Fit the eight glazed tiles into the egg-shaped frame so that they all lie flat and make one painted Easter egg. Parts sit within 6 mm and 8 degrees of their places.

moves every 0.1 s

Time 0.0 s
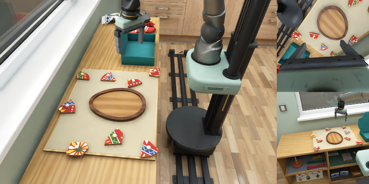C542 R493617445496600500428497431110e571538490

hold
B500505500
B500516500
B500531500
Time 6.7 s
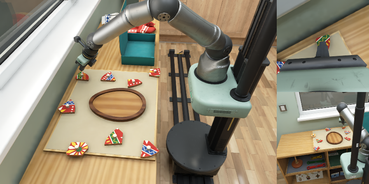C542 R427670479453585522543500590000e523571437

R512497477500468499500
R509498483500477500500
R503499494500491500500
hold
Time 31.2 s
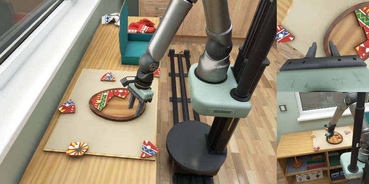C542 R497671403473595483446500584041e559543440

R515500464500525500500e526506460
R516500461500527500500e527509458
R518500458500529500500e528511459
R520501454500532501500e530516456
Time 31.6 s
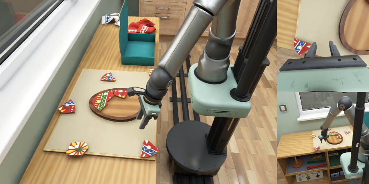C542 R505671387469595495483500599041e571547422

R522502451500534501500
R520503456500530501500
R516504466499523500500
R509503480499514500500
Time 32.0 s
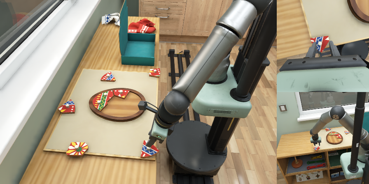C542 R513672368469595509527500596041e582556405

R503502492
R501501499500501500500
R500500500
hold
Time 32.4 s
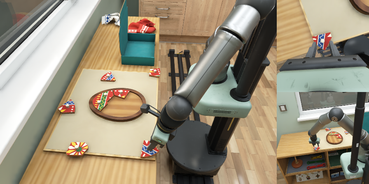C542 R514673366469595511533500595041e583557404

hold
R497507501
R495515501
R494518501
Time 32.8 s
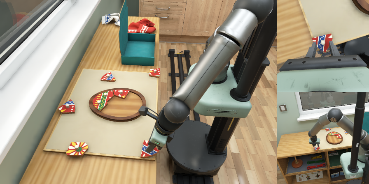C542 R513676366469595511532500595041e582559402

R495516502
R497510502
R499506501
R499502500
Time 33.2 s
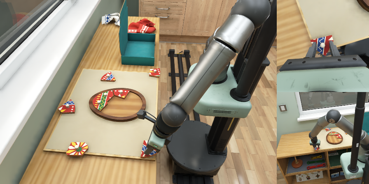C542 R511681367470595511532500595041e580562400

hold
hold
R500500500500500500460
hold
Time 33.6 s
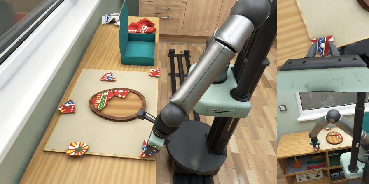C542 R511681367470595511532500595024e580562400

hold
hold
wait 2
R500494500
R500487500
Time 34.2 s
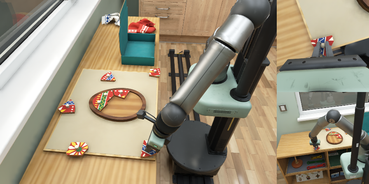C542 R511680367469595511532500595015e580561400

R500479502500498500500
R499474507500495500500
R495479519500485500500
R492489532500474500500
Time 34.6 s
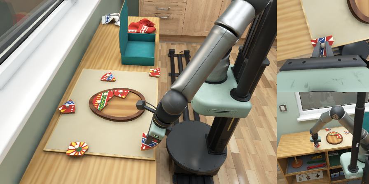C542 R510671371468595507521500598015e580554408

R489496541500466500500
R490499544500464499500
R491500540500467499500e474483545
R492500535500471500500e479489539
